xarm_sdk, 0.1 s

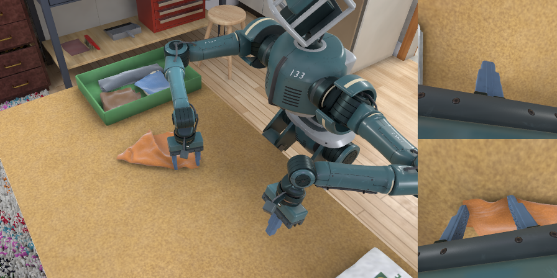R 466 -37 15, -1 -1 -100, 96 -28 -1, 66. L 428 372 119, 27 -1 -96, 0 -100 1, 0. Base. Camera 871 787 999, -37 -62 -69, -86 51 1
right.set_servo_cartesian([465.5, -36.7, 14.9, -179.5, 0.7, 73.9])
right.set_gripper_position(510)
left.set_servo_cartesian([427.9, 372.0, 118.6, 179.4, -15.6, 0.0])
left.set_gripper_position(0)
base.move(0.0, 0.0, 0.0)

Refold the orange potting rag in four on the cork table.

right.set_servo_cartesian([466.5, -19.7, 13.8, -179.6, 0.4, 73.8])
right.set_gripper_position(511)
left.set_servo_cartesian([428.0, 371.8, 118.9, 179.4, -15.6, 0.0])
left.set_gripper_position(30)
base.move(0.0, 0.1, 0.0)
